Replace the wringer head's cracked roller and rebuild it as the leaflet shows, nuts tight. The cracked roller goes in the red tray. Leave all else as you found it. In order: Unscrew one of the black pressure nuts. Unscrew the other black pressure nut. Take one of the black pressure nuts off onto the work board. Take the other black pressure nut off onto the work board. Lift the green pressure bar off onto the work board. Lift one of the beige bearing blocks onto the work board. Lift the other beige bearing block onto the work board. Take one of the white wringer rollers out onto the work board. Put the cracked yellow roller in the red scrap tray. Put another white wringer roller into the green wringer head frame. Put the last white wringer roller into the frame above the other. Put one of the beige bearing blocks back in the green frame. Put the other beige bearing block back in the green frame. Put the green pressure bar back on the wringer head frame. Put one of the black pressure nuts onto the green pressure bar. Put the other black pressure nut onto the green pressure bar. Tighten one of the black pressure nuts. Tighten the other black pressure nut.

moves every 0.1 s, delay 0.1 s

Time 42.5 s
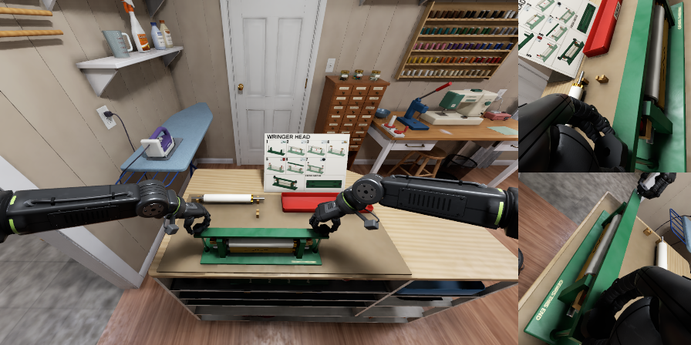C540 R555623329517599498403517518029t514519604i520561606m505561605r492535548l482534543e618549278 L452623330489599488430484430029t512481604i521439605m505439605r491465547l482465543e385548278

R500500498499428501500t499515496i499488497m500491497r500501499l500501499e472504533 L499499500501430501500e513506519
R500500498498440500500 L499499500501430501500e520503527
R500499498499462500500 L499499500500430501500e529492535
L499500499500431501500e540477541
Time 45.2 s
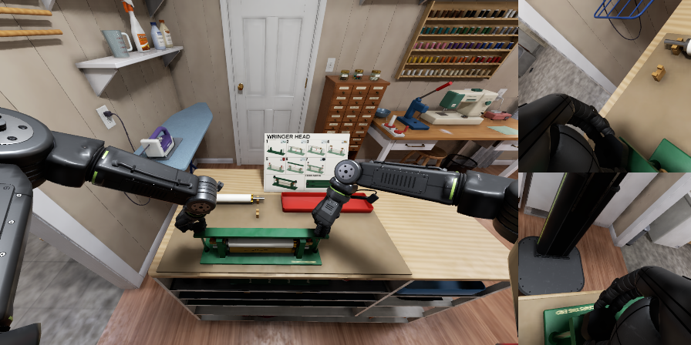C540 R554622329511599510428515432029t512518604i521560605m505560605r492536547l482535542e608550289 L452621330514599496595485474029t513482604i520440605m505440605r491464547l482465542e414530300

R499492499 L499492499e504491498
hold
hold
R500498499
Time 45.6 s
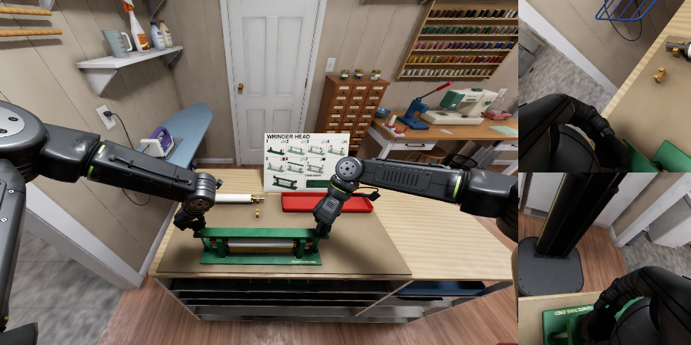C540 R554619329511599510428515432029t512518604i521560605m505560605r492536547l482535542e609549288 L451619330514599496595485474029t513482604i520440605m505440605r491464547l482465542e414526299

Rt502517496i498490498m500493498
R500499499
hold
hold
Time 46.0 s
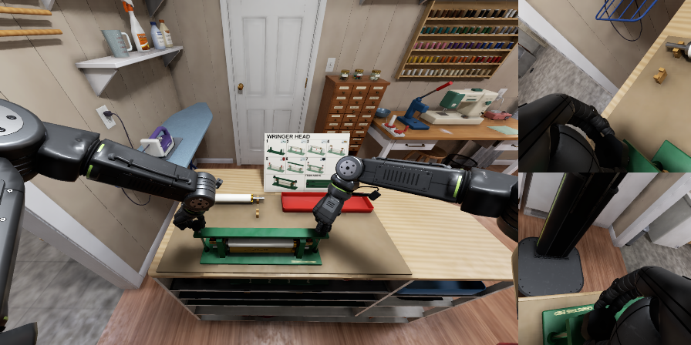C540 R554619329511599510428515432029t512518604i520560606m505560605r492536547l482535542e609549288 L451619330514599496595485474029t513482604i520440605m505440605r491464547l482465542e415526299

hold
R499499498
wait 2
R500499498500503500500 L498499498500502500500t500483496m500508498
R509498495500518500500 L490499496500514500500
R518498492500536500500e525498471 L479498492500528500500
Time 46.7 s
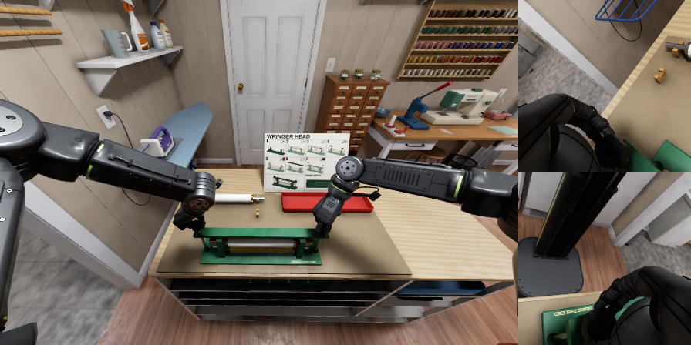C540 R554619329511599510428515432029t512518604i520560606m505560605r492536547l482535542e609549288 L451619330514599496595485474029t513482604i520440605m505440605r491464547l482465542e415526299

R527497489500551500500e534497457 L469497488500542500500
R531497487500559500500e535498449 L463496485500551499500e436514453
R532497486500562500500e533501445 L461499485500556499500e423534438
R532500487500563500500e530504445 L461503486500557500500e421553426
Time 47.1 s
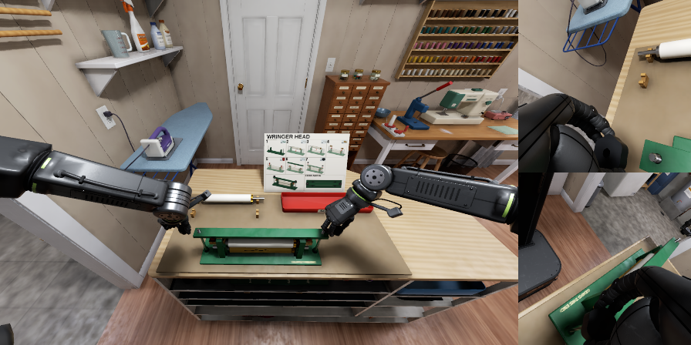C540 R562618326515599504405515473029t512518604i520560606m505560605r492536547l482535542e618549276 L443618327512599490578485439029t512482604i520440605m505439605r491464547l482465542e402525290

R530506488500563500500e524507447 L464514487501558500500e435560424
R527513490500563500500 L469525489501557500500e453559431
R522527492501562501500 L478540492501551500500e472550452
R516542494501560501500 L487551495501544501500
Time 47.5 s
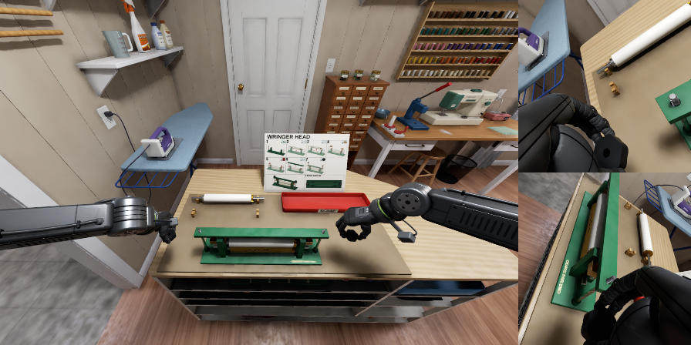C540 R574621322514599492415516550029t512518604i520560606m505560605r492536547l482535542e627551259 L431623323503599484516484403029t512482604i520440605m505439605r491464547l482465542e379543267

R510556497501555501500 L494559498501537500500
R505563499500547500500e498511507 L498561499501530500500t503483496m500509497e503529508
R500564499501534500500 L500559499501520499500e505531510
R498560499501521500500 L500553498
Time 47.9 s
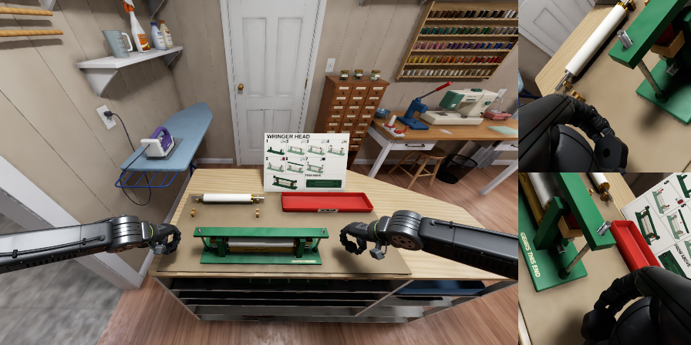C540 R577638321506599485459516590029t512518604i520560606m505560605r492536547l482535542e628555256 L428641323496599485476484404029t513482604i520440605m505440605r491464547l482465542e377553263

R498550498501510500500 L500542498501504499500
R499539498 L501531498
R500527498 L502521499
R500518499 L502514499500500500500
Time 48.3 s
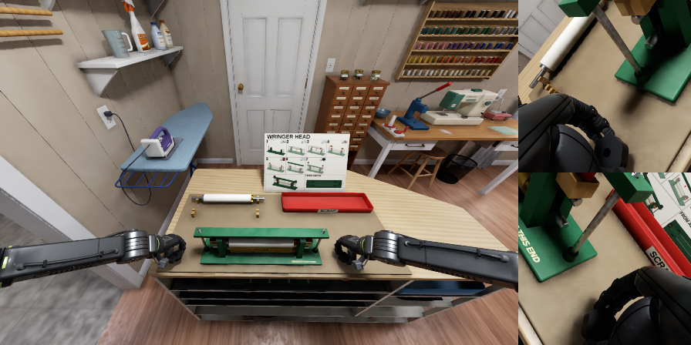C540 R576655321504599485471515595029t512518604i520560606m505560605r492536547l482535542e625561263 L428655322495599486470485406029t513482604i520440605m505440605r491464547l482465542e379561266

L501508499
hold
R500501499
hold
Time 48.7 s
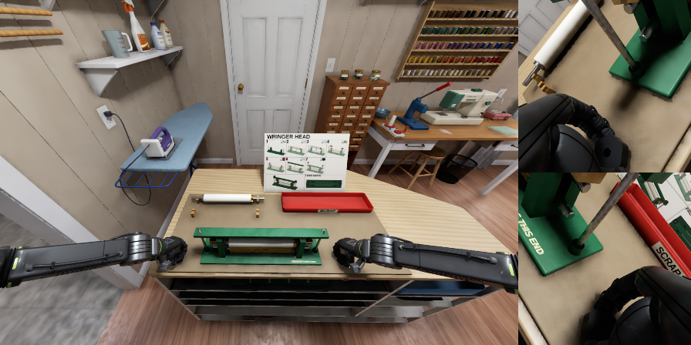C540 R576658321504599485471515595029t512518604i520560606m505560605r492536547l482535542e624564265 L428658322495599486470485406029t513482604i520440605m505440605r491464547l482465542e380563268

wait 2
Lt500483495
Rt501513497i498492498m500495499 Lt500487497i499506499m500506498
Rt500504499i499497499m500498499 L500499499t500496499i499502499m500502499
R500498499t500499500i500501500m500501500 L500498499t501501500i500499500m500499500
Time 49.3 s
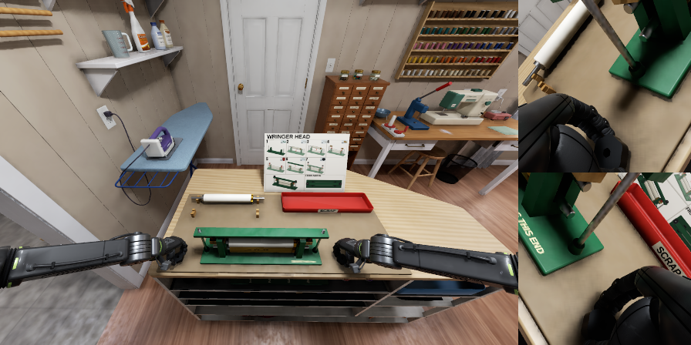C540 R577658321504599485471515595029t512518604i520560606m505561605r492536547l482535542e624564265 L428658322495599486470485406029t512482604i520440605m505440605r491464547l482465542e380563268

Rt500499500m500501500 Lt501501500i500499500m500499500
R500496499t500499500i500502500m500502500 L500497499t501502500i500498500m500498500
R500488499t500498500i500502500m500502500 L500488499t500502500i500498500m500498500
R500475499t500495500i500506500m500506500r500499501l500499501 L500475499t500505500i500495500m500495500r500501501l500500501e494492489
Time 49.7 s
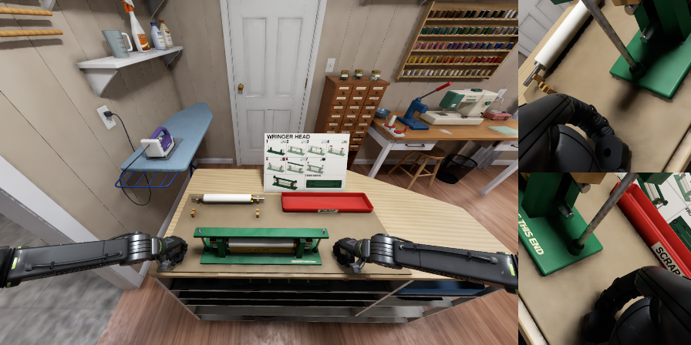C540 R577658321504599485471515595034t512516604i520562606m505563605r492536547l482535542e624564265 L428658322495599486470485406034t513484604i520438605m505437605r491464547l482465542e380563268

R500459499t500490500i500511500m500511500r500498503l501498502 L500458499t500510500i500490500m500490500l500501503e491487482
R500447499t500490500i500510500r500499505l500499503 L500446499t500510500i500490500m500490500r500500504l501502505
R499440499500500500500l500499503 L500438499r500501503l500500503
R498437499500501500500r500500502l500499505 L502436499r500501506l500500502
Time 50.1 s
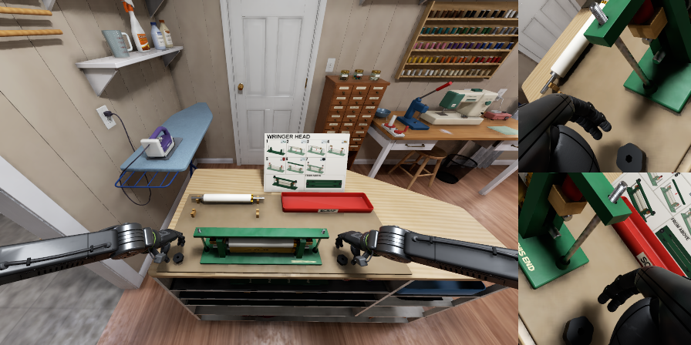C540 R577644321504599486471515595054t512506604i520573606m505573605r492534551l482534545e627559260 L428644322495599486470485406054t513494604i520427605m505427605r491465550l482467546e377559262

R494438501501503500500r500500502 L508437501501498500500l500500501
R487441504502505501500e503487493 L516441504502495499500r500500504l500500501
R474452508505510501500r500500502e497489511 L529453508505490499500l500500501
R464466513507514502500r500500502e491489529 L540467512507486498500r500500501l501500501
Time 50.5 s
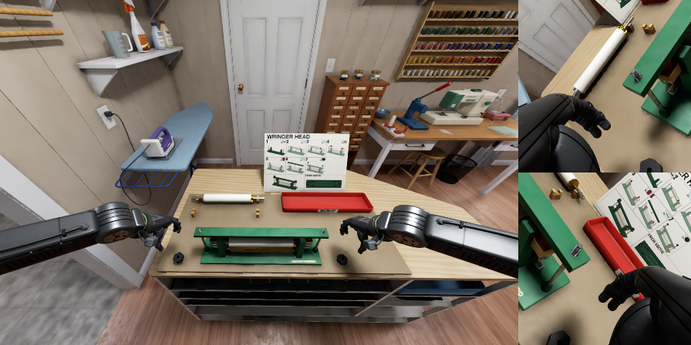C540 R574625322503599487475513596057t512504604i520574606m505574605r492534553l482533549e629555254 L431624324496599487473487405057t513496604i520426605m505426605r492466555l481466548e375555256

R457482515508517502500l501500501 L547483515508483498500l501500501
R456492516508517502500 L547493515508483498500l500500501
R462498513508515501500r500500501 L541499512507485499500l500500501
R470500509507512501500 L532501508506489499500
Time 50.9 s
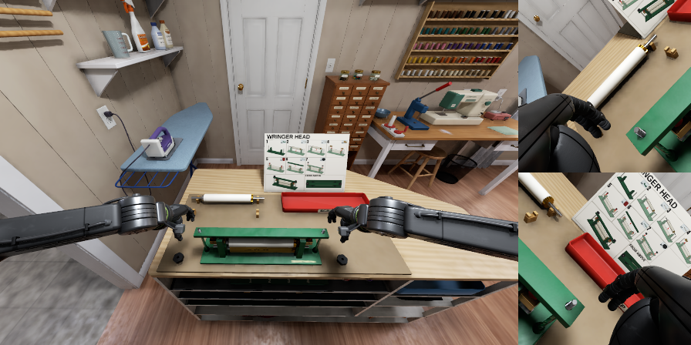C540 R561619327500600495493505600057t512504604i520574606m505574605r492534555l482532550e625552264 L445619329499600495491495401057t513496604i520426605m505426605r492466556l482467549e379553268

R481500504 L520500504
L510500501503497499500
L503499499
hold
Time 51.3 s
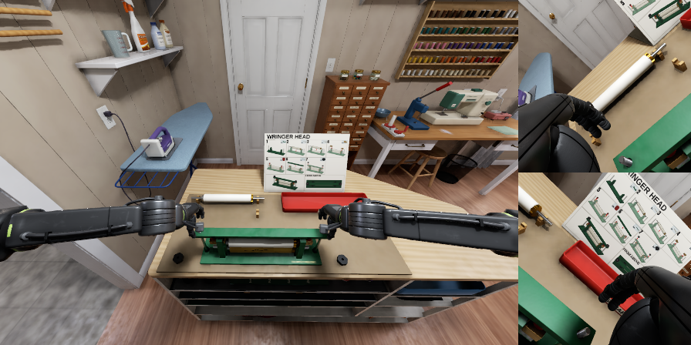C540 R554619329500600500501500600057t512504604i520574606m505574605r492534555l482532550e620553273 L452619330500600500499500400057t513496604i520426605m505426605r492466556l482467549e384555277

L500500499500500500500
hold
hold
hold
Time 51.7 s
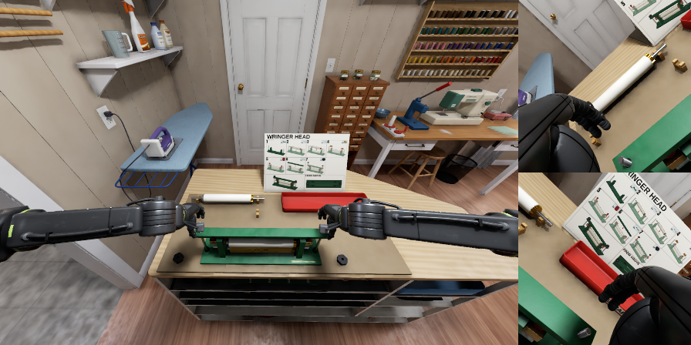C540 R554619329500600500501500600057t512504604i520574606m505574605r492534555l482532550e620553274 L452619330500600500499500400057t513496604i520426605m505426605r492466556l482467549e384555277

R501500499
hold
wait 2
R500506499t501504500i500498500m500497500 L499506499t499496500i500504500m500503500l500501501
R500513500t501506500i500496500m500495500 L499513499t499494500i500506500m500505500e503502504
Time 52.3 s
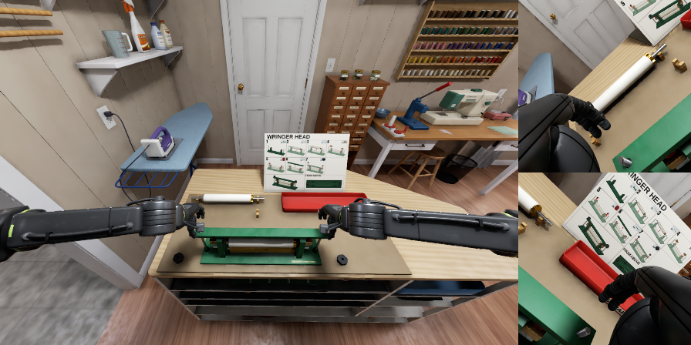C540 R555619329500600500501500600057t512504604i520574606m505574605r492534555l482532550e620553274 L452619330500600500499500400057t513496604i520426605m505426605r492466556l482467549e384555277

R500518500 L500518499t500494500i500506500m500505500
R500519501t500505500i500496500m500495500 L500519499t500495500i500506500m500505500
R500516500t500505500i500496500m500495500 L500517499t500495500i500505500m500505500
R500513499i500495500m500495500e496504505 L500514498t500496500i500505500m500505500
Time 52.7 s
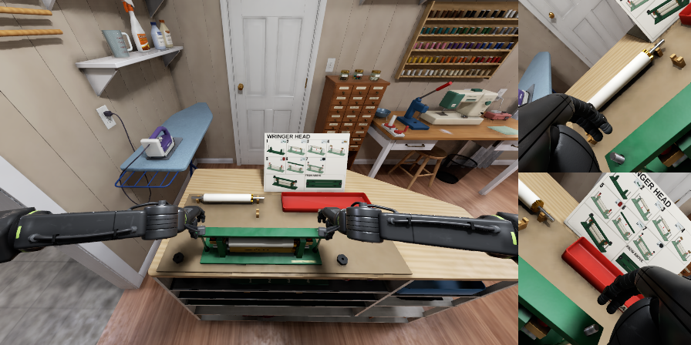C540 R555623329500600500501500600046t513510604i520570606m505569605r492534555l482532550e620555275 L452623330500600500499500400045t513490604i520433605m505431605r492466556l482468550e385556278

R500510498t500504500i500495500m500495500e496501505 L500510498t500496500i500505500m500505500
R500508498t500504500i500495500m500495500e498501503 L500507498t500496500i500505500m500505500
Rt500504500i500494500m500495500 L500504499t500496500i500505500m500505500
Rt500504500i500494500m501495500 Lt500496500i500505500m500505500
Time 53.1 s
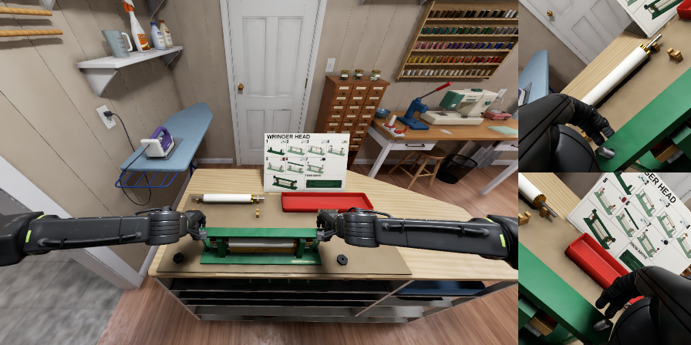C540 R555628329500600500501500600036t513515604i520565606m505563605r492534555l482532550e619556276 L452628330500600500499500400035t513485604i520439605m505437605r492466556l482468550e385558279

Rt500504500i500494500m501495500 Lt500499500i500499500m500505500
Rt500499500i500494500m500501500 Li499501500m500501500
Rt500504499i499497499m500498499 Lt501492499i499505499m500503499r500500499l501500499
Rt501513497i499494498m499494498r500500498l500500498 Lt501483496i499509498m500507497r500500497l501500498
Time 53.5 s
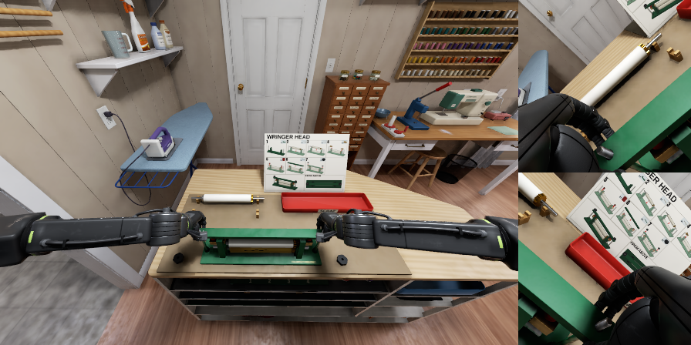C540 R555629329500600500501500600029t513516605i521558606m506559606r492534555l482532550e619557276 L452629330500600500499500400030t513484604i520441605m505441606r492466556l482468550e385558279

Rt501521495i498491497m499491497 Lt502479494i499511497m500510496
Rt502521494i499490497m500491497r500500497l501500498 Ll501500498
Rt502521494i499489497m500490497l501500498 L500500499t502480494i499511497m500510496r500500498l501500498
R500494500r500500498 L500494499r500500498
R500484499r500500498l500500498 L500484499r500500498l500500498
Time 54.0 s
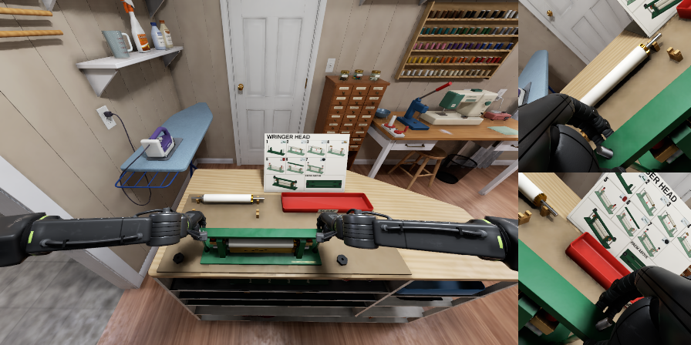C540 R555629329500600500501500600027t513519604i520558605m505558605r492534553l483533548e619557276 L452629330500600500499500400027t513481604i520442605m505442605r492466552l483468547e385558279

R505472503r500500498l500500498 L505472502
R514462508 L514462508t501480495i498511497r500500498l500500498
R528464517r500500498l500500498 L528464517
R543473528 L543473528
